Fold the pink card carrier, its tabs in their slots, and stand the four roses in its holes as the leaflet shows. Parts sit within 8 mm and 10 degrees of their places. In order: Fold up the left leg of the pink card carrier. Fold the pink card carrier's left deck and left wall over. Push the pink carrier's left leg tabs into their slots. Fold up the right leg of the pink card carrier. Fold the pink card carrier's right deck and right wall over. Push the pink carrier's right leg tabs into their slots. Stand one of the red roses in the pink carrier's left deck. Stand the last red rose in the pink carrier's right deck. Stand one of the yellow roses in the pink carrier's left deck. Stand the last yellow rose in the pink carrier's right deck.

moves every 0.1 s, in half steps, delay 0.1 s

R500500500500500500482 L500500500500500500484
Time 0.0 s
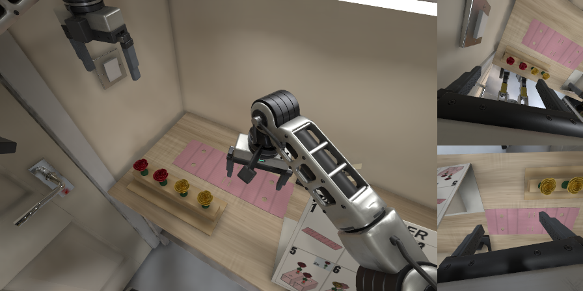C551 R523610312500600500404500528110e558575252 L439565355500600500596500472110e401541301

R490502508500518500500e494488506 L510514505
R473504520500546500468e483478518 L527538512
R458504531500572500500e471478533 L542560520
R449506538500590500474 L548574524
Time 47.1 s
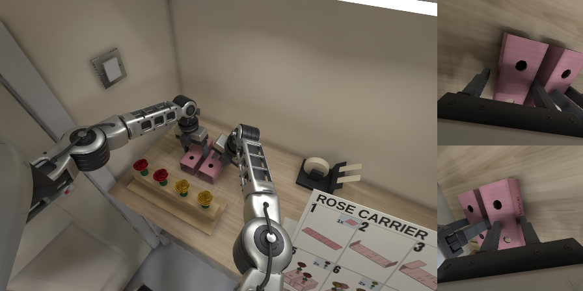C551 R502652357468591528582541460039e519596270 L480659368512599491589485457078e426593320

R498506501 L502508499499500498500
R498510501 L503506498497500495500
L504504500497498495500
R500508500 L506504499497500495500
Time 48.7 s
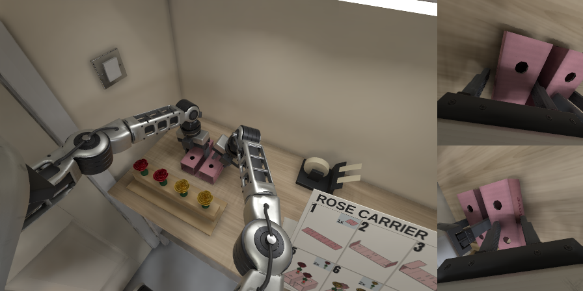C551 R502653357468590529582542460040e519596269 L481660367509599494589489457078e427593319

R497508499 L498448504495500499500
R497496499
R497494499
R500494500
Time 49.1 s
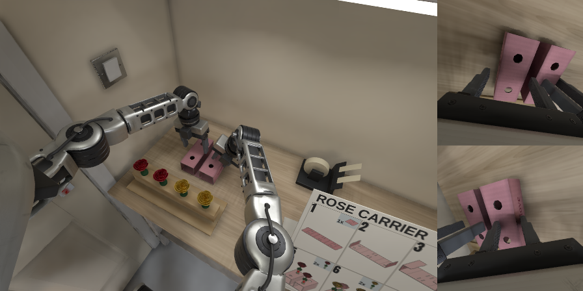C551 R502652357468590528582541460039e520596269 L480650368509599491589488456078e426588320

L500500500
hold
hold
hold
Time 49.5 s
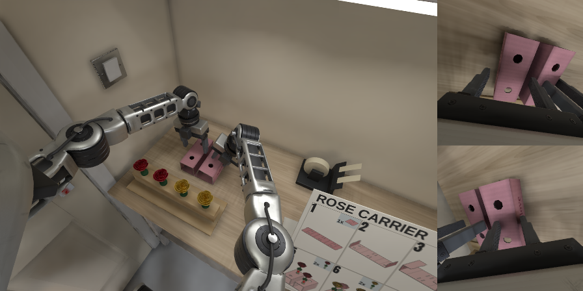C551 R502652357468591528582541460039e520595269 L480649368509599491589488457078e426588320

R500504500498500501500 L502518499498502497500
R499506498497502502500 L504538500499504494500
L504550500501502495500
L502548499504500500500e500514500
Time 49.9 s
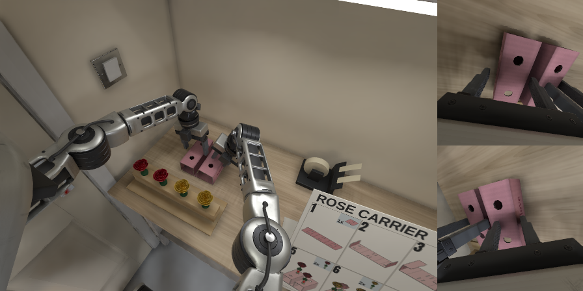C551 R502652357468591527582541459039e518595270 L480654368512599490588485455078e427591320

L500534500
L503516501502500499500
R500504500 L503510498499500494500
R500508500 L505508497495500491500
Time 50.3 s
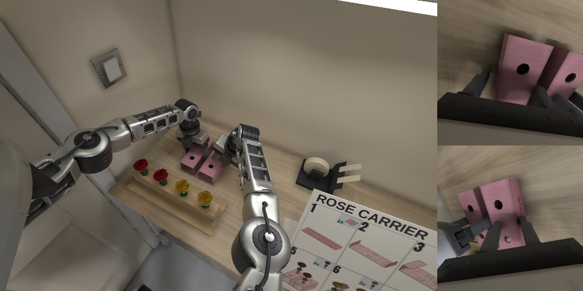C551 R502652356468591527581541459039e518596270 L481661368512599492588486455077e427593319

R500508500 L507506496495500491500
R500508500 L510504497496500493500
L510502497497500495500
R500508500 L511504496
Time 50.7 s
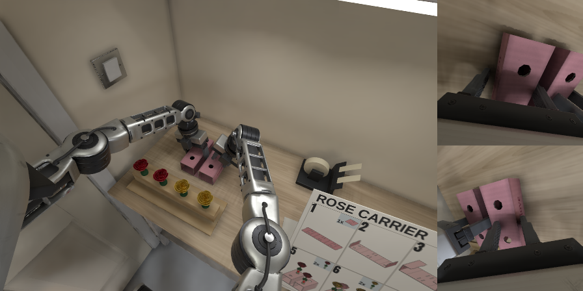C551 R502653356468591527581541459039e518596270 L481662368518598489587480456078e426594320

R500508500499500498500
hold
L507504496498500497500
hold
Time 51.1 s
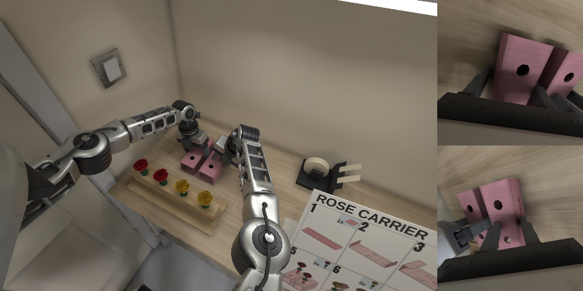C551 R502653356468591527581541459039e518596270 L482662367518598489587479456077e426595320

hold
L509504495498502497500
R500508500499502498500 L510504494500502496500
L512504493
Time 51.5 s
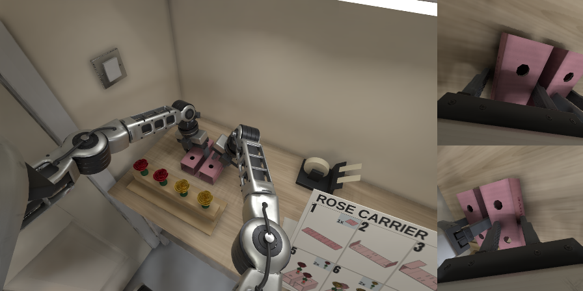C551 R502653356468591527581541459039e518596270 L482662367519598489587479456078e426595320

R500510500 L510504494498502497500
hold
hold
R500512500
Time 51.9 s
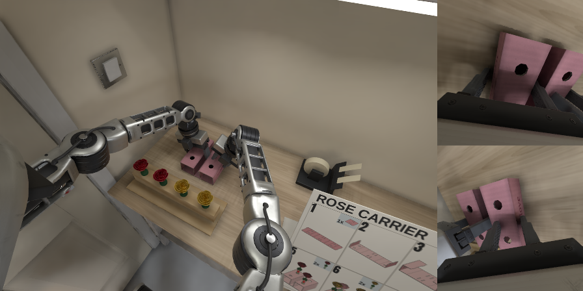C551 R502653356469591527581541458039e519596270 L483662367519598490587478456078e425594320

R500516500 L507506496499502498500
R500518500 L505504497501502502500
L502502499502502503500
R502518499 L498496501504502511500
L495482503507502517500
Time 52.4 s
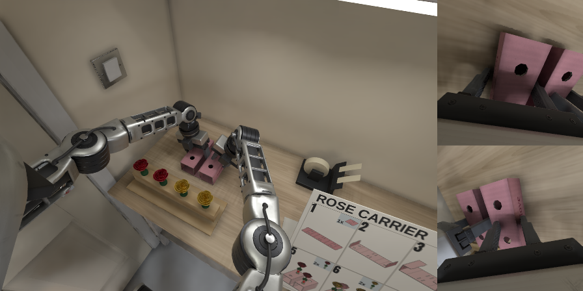C551 R502653356468591528581541459040e519596270 L482662367517598491587481455077e425594320

L495448503502500511500
R502514499 L496424505495500503500
R502504499 L496446505
R502492499496500498500
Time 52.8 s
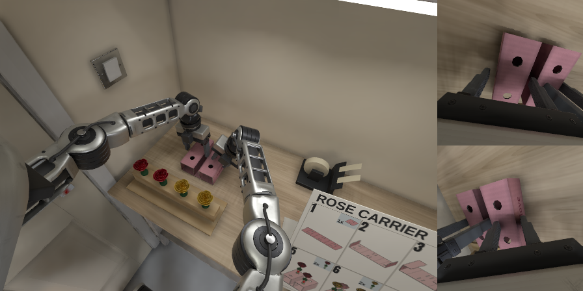C551 R502653356468590528581542459040e519596270 L481652368510599493588488455078e427589320

R502490499497500499500
hold
hold
hold
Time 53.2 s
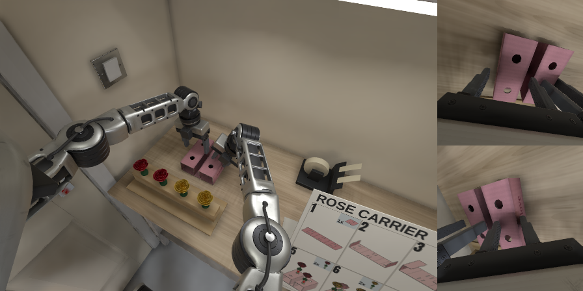C551 R502652356468591526581541458039e519595270 L481649368510599492588488454078e427587320

L500500500
hold
R499500498
hold
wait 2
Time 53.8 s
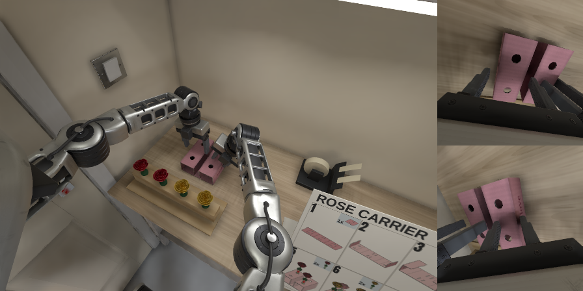C551 R502652356468591527581541458039e519595270 L481649368510599492588488454078e427587320

R504466500509494492506 L504466528511500496495
R508436498519486485512 L509430555525498490491
R500430493520484484500 L507414560529498490500
R483440491520484484507 L506416559527498491495
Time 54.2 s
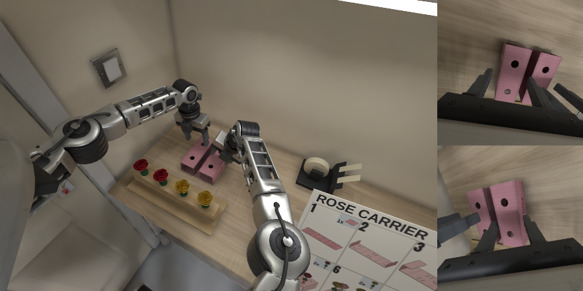C551 R503645356472591532585538465051e526592267 L482642374513599501588489454069e426584320

R468448489519482482500e532460484 L504414558526498489500
R456454484519482482506 L503414554528500488495
R442460480520484484500 L501414553529498490500
R439470478519484485500 L500416551527498491495
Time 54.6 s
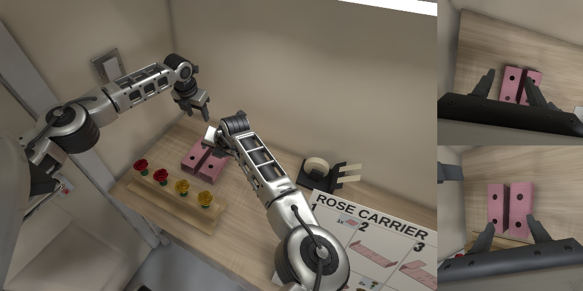C551 R496633353480588542594530482064e534583263 L483622386521595521588492453059e424575320

R431478473519484485500 L500414548526498489500e494464490
R424484468520484484500 L498414545528498488496
R419492464520484484500 L495412542529498490500
R416498463519484485503 L495414542529498490495
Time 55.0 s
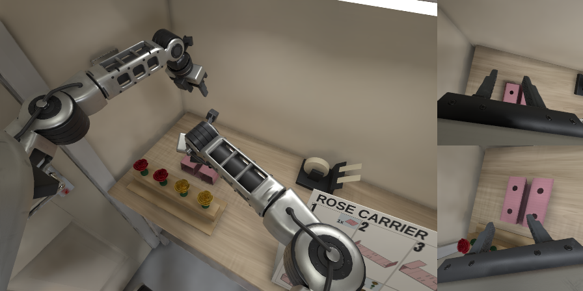C551 R481627347485583554598519498064e535578262 L483603397527587541588495453050e423567319

R415502461518484483500 L494416541527498491500
R419502464518484483500e462480518 L492416537526498489495
R432500470515486487500e465484516 L492418535528498488500
R449500476511490491500e470490513 L491422533527498491500
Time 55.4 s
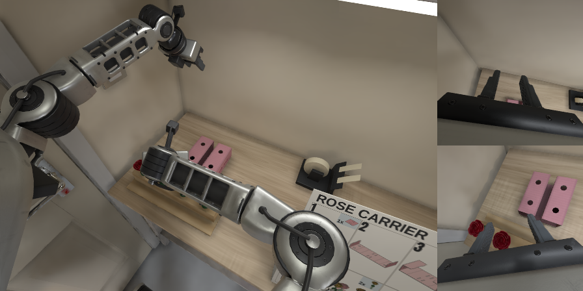C551 R462627339488576564599505512067e528574265 L481584406533574559588498453040e421561318

R472500488507496496500e485496506 L497454518516500495500
L500486504
L499500503502500499500
R500500500
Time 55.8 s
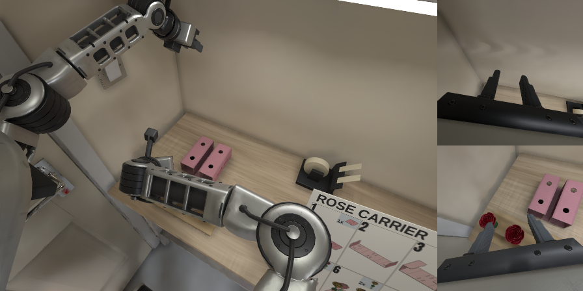C551 R455627336489573568599500516067e524572267 L480573410536565567588500453040e419559318

hold
R502502499500500500496
R502520496
R502538492
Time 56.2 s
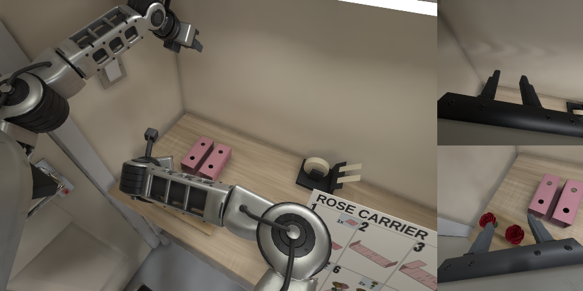C551 R455627336489573567599500516063e525573267 L480574410536564568589500453040e418559318

R501548495
R499550498500500500496
R500542500
R500530500500498500496
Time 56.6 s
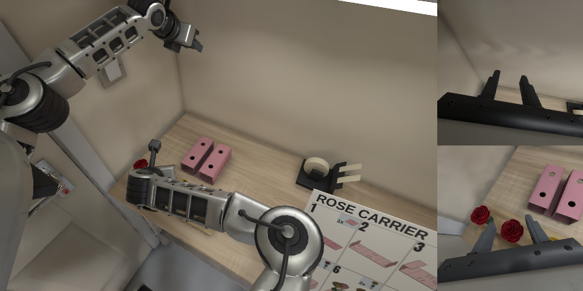C551 R456637335489573567599500516059e525579268 L480574410536564568589500453040e418559318

R500516500
R500504500500500500496
hold
R499500498500500500496
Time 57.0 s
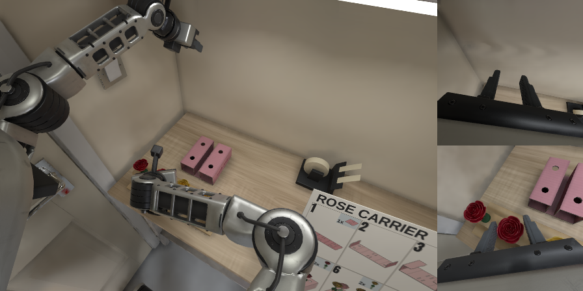C551 R456641335489573567599500517051e525581268 L480574410536564568589500454040e418559318

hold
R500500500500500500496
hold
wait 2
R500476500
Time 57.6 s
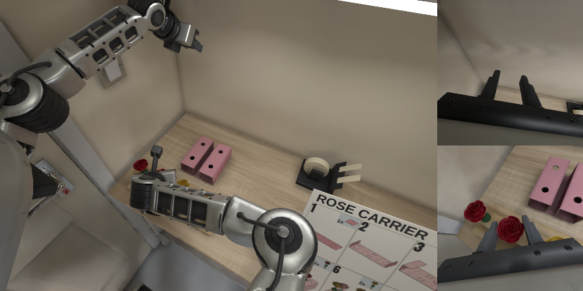C551 R456641335489573567599500517046e525581268 L480574410536564568589500454040e418559318

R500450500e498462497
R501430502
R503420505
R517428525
